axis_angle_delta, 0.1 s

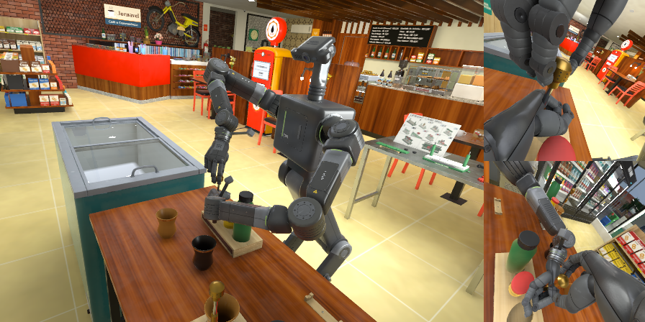R 369 7 233, 2 2 -100, 58 81 3, 38, tips 15 20 125, 24 73 125, 6 73 126, -10 41 64, -22 40 58. L 313 -14 119, -79 -36 -50, -40 92 -3, 0, tips 35 -65 102, 21 -42 63, 5 -40 64, -10 -37 59, -23 -38 55. Base. Camera 705 893 703, -40 -83 -38, -91 39 10

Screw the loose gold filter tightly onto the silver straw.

right position: 0.1 0.1 0.1; rotation: 0.02 -0.01 1.00 10.3; thumb: 0.0 0.0 0.0; index: 0.0 0.0 0.0; middle: 0.0 0.0 0.0; ring: 0.0 0.0 0.1; little: 0.1 0.0 0.0
left position: 0.0 0.2 -1.2; rotation: 0.25 -0.96 -0.16 2.8; thumb: 0.0 0.0 0.0; index: 0.0 0.0 0.0; middle: 0.0 0.0 0.0; ring: -0.1 -0.1 0.0; little: -0.4 -0.2 -0.7
base: 0.0 0.0 0.0
